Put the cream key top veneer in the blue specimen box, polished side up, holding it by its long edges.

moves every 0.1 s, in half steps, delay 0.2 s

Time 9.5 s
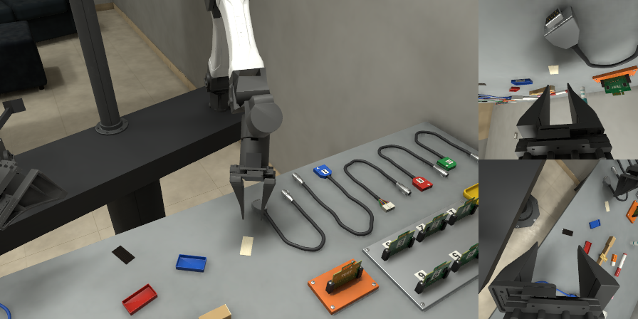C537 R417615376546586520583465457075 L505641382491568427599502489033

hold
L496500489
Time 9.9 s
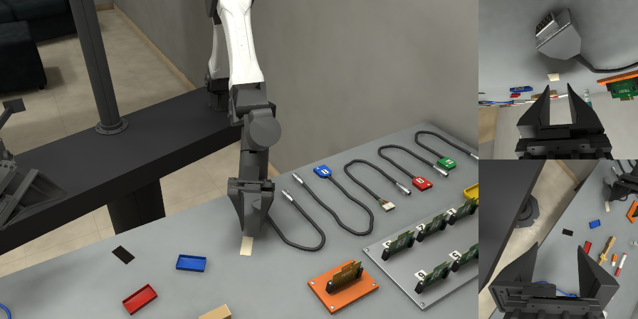C537 R417615376546586520583465457075 L505645380490567426599500487033

L484506481505504504500
L481510476506504505500
L479516472505504507500
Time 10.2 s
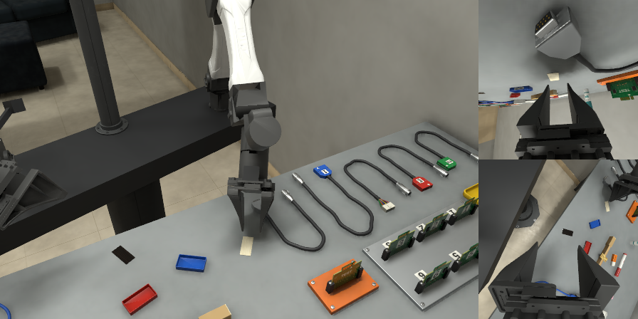C537 R417615376546586520583465457075 L505645380490567427599500487033

L481520473505504507500
L484524479
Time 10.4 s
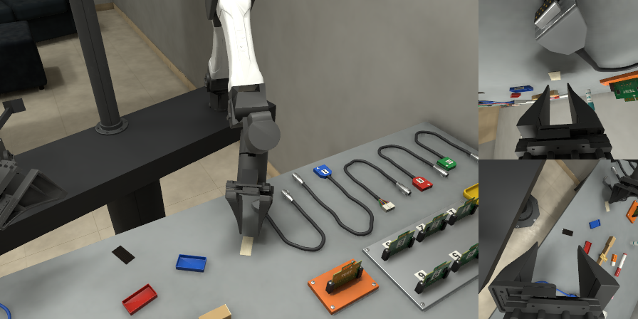C537 R417615376546586520583465457075 L504646378488568428599501485033

L487526484505504504500
L491526489
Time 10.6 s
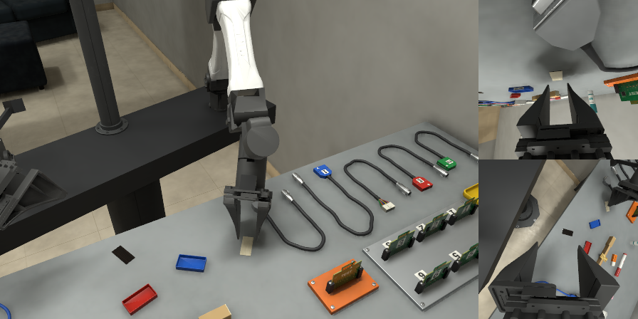C537 R417615376546586520583465457075 L503647375487568428599503485033

L491522492
L490520497
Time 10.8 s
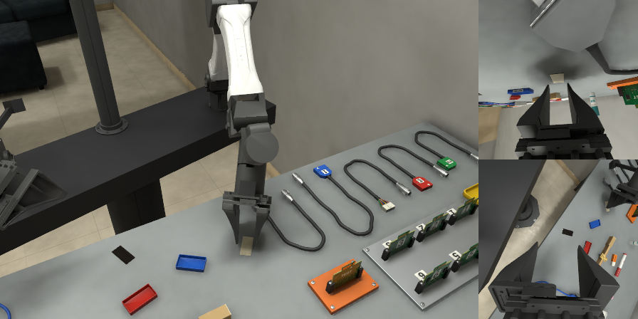C537 R417615376546586520583465457075 L502649374486569429599504484033

L491520498
L492522501502502501497
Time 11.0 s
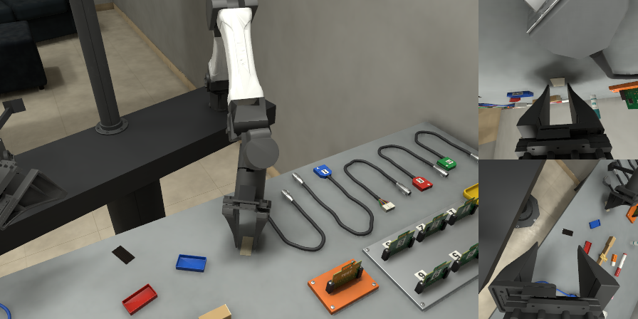C537 R417615376546586520583465457075 L502650374486570430599504484033

hold
L492524504503500503497
